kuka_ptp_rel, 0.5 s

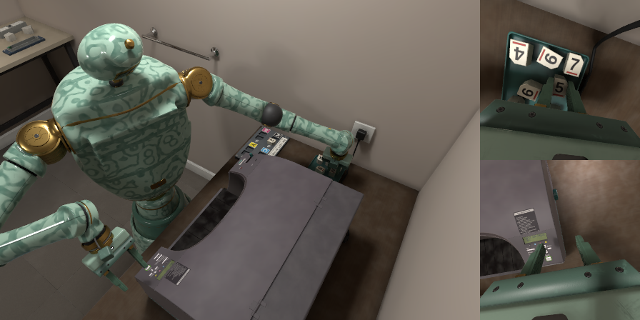R joints 68 58 -61 134 -153 98 19, 460 -195 270, 49 19 -85, 36 -93 0, 60. L joints 39 49 -6 38 63 -94 110, 408 680 29, -6 15 -99, 91 41 0, 25. Torso joints 326. Base. Camera 877 -134 1041, -56 38 -74, 58 81 -2

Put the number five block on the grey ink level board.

R: PTP_REL {A1 -0.10, A2 0.04, A3 -0.02, A4 0.05, A5 -0.06, A6 -0.07, A7 0.05}
L: PTP_REL {A1 -18.97, A2 5.60, A3 10.61, A4 26.12, A5 12.67, A6 -13.08, A7 6.25}
L: GRIP(0.0)
